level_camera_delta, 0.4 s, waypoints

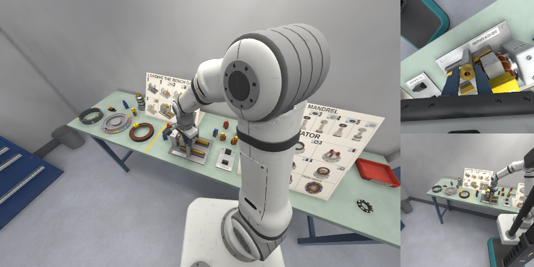R -64 544 410, 0 100 0, -70 0 71, 26. Base. Head 4 49. Camera 684, 0 76 65, 100 0 0

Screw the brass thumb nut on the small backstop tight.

R499500500501610501475 E499500
